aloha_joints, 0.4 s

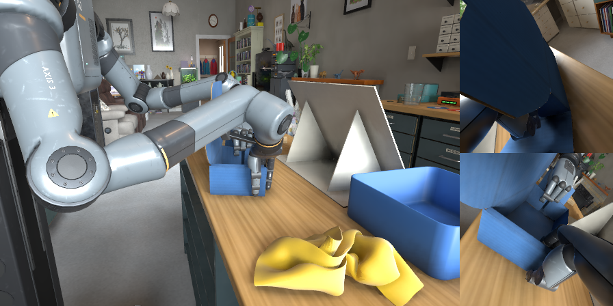R joints 8 28 -19 111 56 -79 -37, 485 -132 822, -5 3 -100, 36 93 1, 16, tips 17 28 124, 25 60 124, 6 61 123, -14 64 122. L joints 24 34 -29 101 77 -78 -55, 503 82 840, -1 -9 -100, 6 99 -9, 0, tips 16 -44 106, 25 -58 109, 6 -45 63, -14 -43 56. Torso joints 675. Base. Camera 250 -754 1096, 25 93 -27, 96 -27 -1
[0.414, 0.591, -0.512, 1.768, 1.336, -1.361, -0.957, 0.00, 0.016, -0.044, 0.106, 0.025, -0.058, 0.109, 0.006, -0.045, 0.063, -0.014, -0.043, 0.056, 0.138, 0.488, -0.333, 1.938, 0.969, -1.371, -0.643, 0.17, 0.017, 0.028, 0.124, 0.025, 0.060, 0.124, 0.006, 0.061, 0.123, -0.014, 0.064, 0.122, 0.675, 0.000, 0.000, 0.000]

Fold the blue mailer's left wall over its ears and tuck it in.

[0.414, 0.589, -0.515, 1.763, 1.333, -1.358, -0.958, 0.00, 0.024, -0.064, 0.090, 0.024, -0.038, 0.095, 0.006, -0.045, 0.063, -0.013, -0.043, 0.057, 0.141, 0.489, -0.332, 1.942, 0.971, -1.376, -0.640, 0.15, 0.017, 0.029, 0.124, 0.025, 0.064, 0.125, 0.006, 0.060, 0.125, -0.013, 0.055, 0.121, 0.675, 0.000, 0.000, 0.000]
